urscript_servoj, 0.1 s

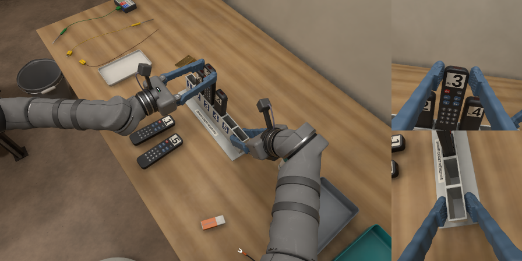R joints 69 17 -72 46 -98 72 -82, 721 -40 61, 14 63 -77, 98 -21 1, 26. L joints 42 33 -59 99 133 47 71, 733 115 207, 98 -21 3, -21 -98 0, 40. Camera 354 -233 736, 37 38 -85, 70 -71 -2
servoj([1.2069, 0.2974, -1.2558, 0.8046, -1.7062, 1.2539, -1.4229]) # right
rq_move(202) # right
servoj([0.7313, 0.5731, -1.0224, 1.7198, 2.3247, 0.8188, 1.2471]) # left
rq_move(172) # left

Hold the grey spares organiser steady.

servoj([1.2075, 0.2977, -1.2562, 0.8052, -1.7069, 1.2540, -1.4210]) # right
rq_move(253) # right
servoj([0.6984, 0.5604, -1.0150, 1.6880, 2.2712, 0.7903, 1.2961]) # left
rq_move(192) # left
